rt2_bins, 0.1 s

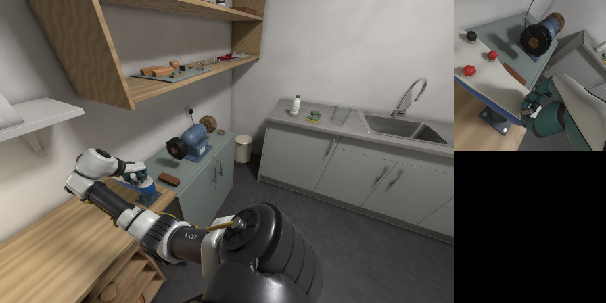R 559 -372 1025, 1 0 -100, 8 -100 0, 9, tips 15 34 124, 24 57 125, 6 59 125, -10 42 56, -22 42 51. Base. Camera 30 -84 1535, 31 -74 -60, -92 -39 1

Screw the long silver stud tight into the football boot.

0 127 128 128 128 129 101 255 128 128 128 128 128 128 128 128 128 128 128 128 128 128 128 128 128 128
